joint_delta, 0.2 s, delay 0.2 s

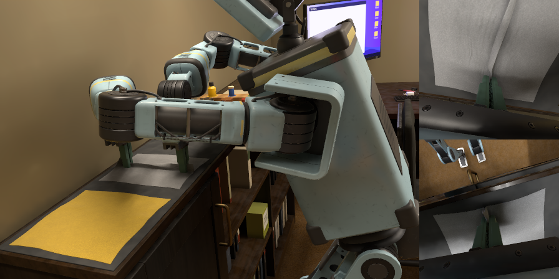R joints 132 -9 -103 90 111 -75 95, 363 130 14, 0 0 -100, 3 100 0, 2. L joints 121 26 -99 84 99 -87 56, 549 125 14, 1 0 -100, 3 100 0, 3. Torso joints 450. Base. Camera -104 998 429, 38 -86 -33, -92 -37 -10

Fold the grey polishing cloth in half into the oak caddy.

R505501508498505491499498 L506500505498504492499497 B500500500
